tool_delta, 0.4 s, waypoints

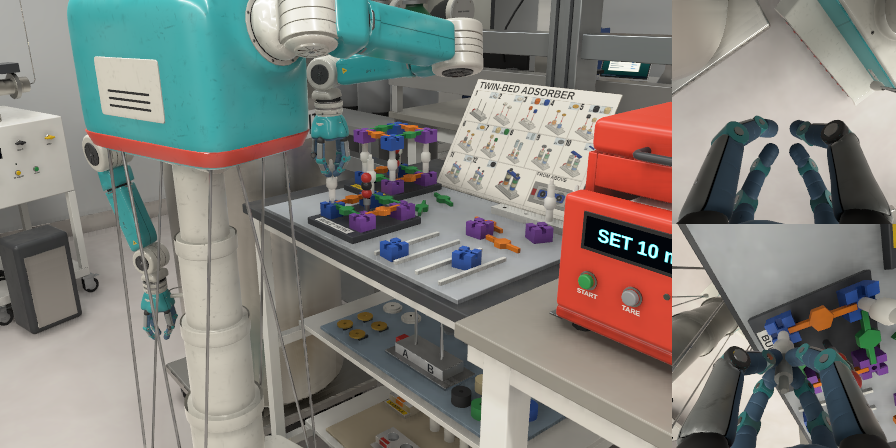R -24 372 1382, 0 100 0, 84 0 -54, 8, tips 0 -11 121, 11 0 122, 0 10 121, -11 0 122. L -489 829 1508, 0 100 0, 76 0 -64, 20, tips 0 17 123, 17 0 123, 0 -17 123, -17 0 123. Base. Camera 1361, -1 34 94, 100 4 0

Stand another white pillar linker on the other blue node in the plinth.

R500500511500500500492t500521485i469500475m500469475r531500475 L500500500500500500499t500500500i500500500m500500500r500500500 B500500500
